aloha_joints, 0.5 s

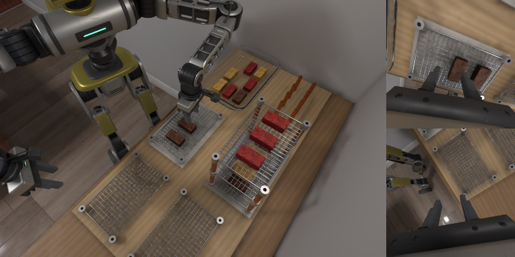R joints 115 69 -112 100 -64 79 -61, 428 -301 205, 1 34 -94, 100 -4 0, 42. L joints 84 47 -93 112 -96 85 91, 405 173 100, 0 -1 -100, 43 -90 1, 48. Torso joints 395. Base. Camera 840 -101 828, -44 28 -85, 56 83 -1
[1.474, 0.819, -1.622, 1.950, -1.674, 1.475, 1.583, 0.43, 2.000, 1.211, -1.963, 1.747, -1.121, 1.384, -1.058, 0.39, 0.395, 0.000, 0.000, 0.000]

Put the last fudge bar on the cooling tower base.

[1.461, 1.002, -1.600, 1.960, -1.665, 1.479, 1.767, 0.41, 2.001, 1.211, -1.963, 1.748, -1.121, 1.385, -1.058, 0.39, 0.395, 0.000, 0.000, 0.000]
